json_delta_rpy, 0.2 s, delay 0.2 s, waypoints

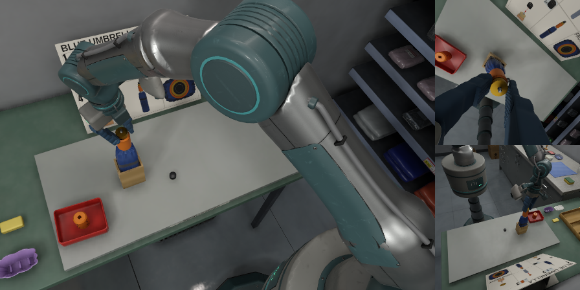R 660 82 285, 0 -21 -98, 1 -98 21, 29. Base. Camera 219 310 1015, 30 -43 -85, -69 -71 12

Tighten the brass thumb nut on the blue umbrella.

{"arm": {"position": {"x": -6.9, "y": 3.7, "z": -0.1}, "rotation": {"roll": -0.1, "pitch": 0.0, "yaw": -31.5}, "grip": 0.01}, "base": {"forward": 0.5, "left": 0.1, "turn_left": 0.0}}
